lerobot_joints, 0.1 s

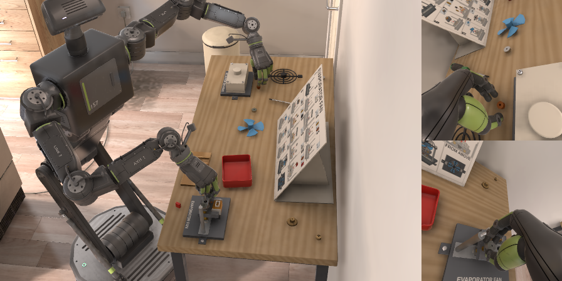R joints 64 21 -64 95 36 -84 53, 555 -35 953, 0 0 -100, 99 15 0, 9, tips 10 35 123, 25 56 124, 5 63 124, -9 40 60, -20 39 54. L joints 78 99 -101 70 140 -57 -81, 316 628 900, 0 -1 -100, -85 52 0, 28, tips 15 -25 124, 23 -68 125, 6 -68 125, -10 -40 66, -22 -39 60. Torso joints 440. Base. Camera 1349 -927 2193, -49 58 -65, 80 60 -7
{"right_j1.pos": 63.6, "right_j2.pos": 21.2, "right_j3.pos": -63.6, "right_j4.pos": 94.9, "right_j5.pos": 36.2, "right_j6.pos": -84.2, "right_j7.pos": 52.7, "right_grip.pos": 10, "right_thumb_x.pos": 10.0, "right_thumb_y.pos": 35.1, "right_thumb_z.pos": 123.2, "right_index_x.pos": 24.8, "right_index_y.pos": 55.8, "right_index_z.pos": 124.3, "right_middle_x.pos": 5.4, "right_middle_y.pos": 62.6, "right_middle_z.pos": 124.4, "right_ring_x.pos": -9.5, "right_ring_y.pos": 39.8, "right_ring_z.pos": 60.1, "right_little_x.pos": -20.4, "right_little_y.pos": 38.8, "right_little_z.pos": 54.5, "left_j1.pos": 77.9, "left_j2.pos": 98.9, "left_j3.pos": -101.4, "left_j4.pos": 70.3, "left_j5.pos": 139.7, "left_j6.pos": -56.9, "left_j7.pos": -81.1, "left_grip.pos": 30, "left_thumb_x.pos": 15.3, "left_thumb_y.pos": -24.9, "left_thumb_z.pos": 124.1, "left_index_x.pos": 23.3, "left_index_y.pos": -68.4, "left_index_z.pos": 125.3, "left_middle_x.pos": 6.0, "left_middle_y.pos": -68.4, "left_middle_z.pos": 125.0, "left_ring_x.pos": -9.9, "left_ring_y.pos": -39.8, "left_ring_z.pos": 66.0, "left_little_x.pos": -21.7, "left_little_y.pos": -38.7, "left_little_z.pos": 59.9, "t1.pos": 440.4, "forward.pos": 0.0, "left.pos": 0.0, "turn_left.pos": 0.0}

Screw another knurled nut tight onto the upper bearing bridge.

{"right_j1.pos": 63.4, "right_j2.pos": 16.4, "right_j3.pos": -63.9, "right_j4.pos": 92.9, "right_j5.pos": 28.0, "right_j6.pos": -95.3, "right_j7.pos": 68.4, "right_grip.pos": 0, "right_thumb_x.pos": 16.0, "right_thumb_y.pos": 48.1, "right_thumb_z.pos": 119.1, "right_index_x.pos": 22.8, "right_index_y.pos": 51.8, "right_index_z.pos": 122.3, "right_middle_x.pos": 5.4, "right_middle_y.pos": 55.6, "right_middle_z.pos": 121.4, "right_ring_x.pos": -9.5, "right_ring_y.pos": 39.8, "right_ring_z.pos": 59.1, "right_little_x.pos": -20.3, "right_little_y.pos": 38.8, "right_little_z.pos": 53.0, "left_j1.pos": 77.8, "left_j2.pos": 99.0, "left_j3.pos": -101.3, "left_j4.pos": 70.5, "left_j5.pos": 139.6, "left_j6.pos": -56.8, "left_j7.pos": -80.9, "left_grip.pos": 29, "left_thumb_x.pos": 15.4, "left_thumb_y.pos": -24.9, "left_thumb_z.pos": 124.1, "left_index_x.pos": 23.5, "left_index_y.pos": -69.1, "left_index_z.pos": 125.3, "left_middle_x.pos": 6.0, "left_middle_y.pos": -68.2, "left_middle_z.pos": 124.9, "left_ring_x.pos": -9.9, "left_ring_y.pos": -39.8, "left_ring_z.pos": 65.9, "left_little_x.pos": -21.5, "left_little_y.pos": -38.7, "left_little_z.pos": 60.0, "t1.pos": 440.3, "forward.pos": 0.1, "left.pos": -0.2, "turn_left.pos": 0.0}
